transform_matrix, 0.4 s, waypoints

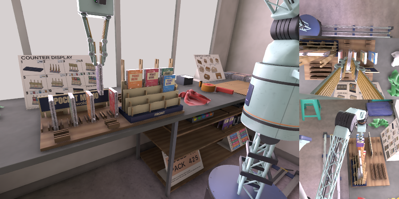R 746 525 283, 1 1 -100, 59 81 1, 15. Base. Camera 258 1009 354, 42 -84 -34, -89 -46 4
matrix: -0.808 0.590 0.014 0.746 0.590 0.808 0.008 0.525 -0.006 0.014 -1.000 0.283; gripper: 0.015
base: 0.000 0.000 0.000

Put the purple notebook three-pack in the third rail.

matrix: -0.465 0.884 0.036 0.660 0.885 0.466 0.001 0.517 -0.016 0.032 -0.999 0.309; gripper: 0.013
